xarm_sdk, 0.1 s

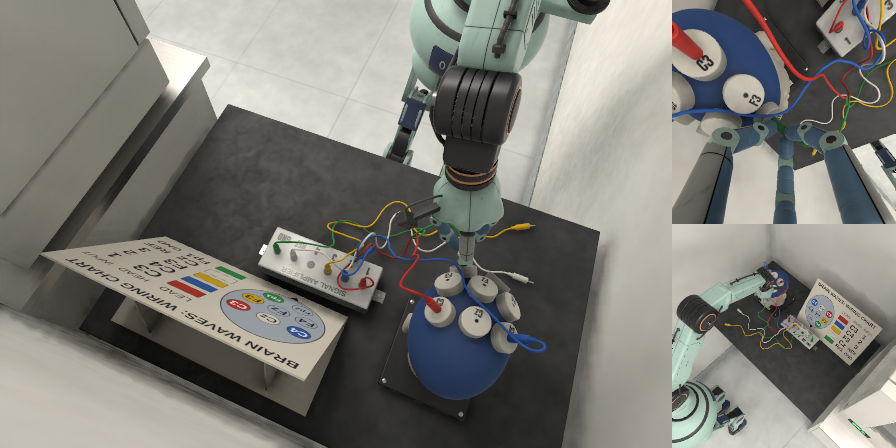R 603 113 241, 17 24 -96, -94 -25 -23, 9, tips 0 -18 147, 8 6 145, -7 7 145. Base. Camera 897 37 839, -39 -17 -91, -39 92 -1
arm.set_servo_cartesian([603.2, 112.8, 240.8, -166.6, 10.7, -72.8])
arm.set_gripper_position(54)
arm.move_thumb(0.0, -17.9, 146.7)
arm.move_index(7.7, 5.6, 145.3)
arm.move_middle(-7.5, 6.9, 145.1)
base.move(0.0, 0.0, 0.0)

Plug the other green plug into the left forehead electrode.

arm.set_servo_cartesian([609.5, 116.8, 237.6, -166.3, 10.8, -72.8])
arm.set_gripper_position(0)
arm.move_thumb(0.0, -18.1, 146.8)
arm.move_index(-6.3, -1.2, 137.1)
arm.move_middle(6.4, -1.7, 137.0)
base.move(0.2, 0.1, 0.0)
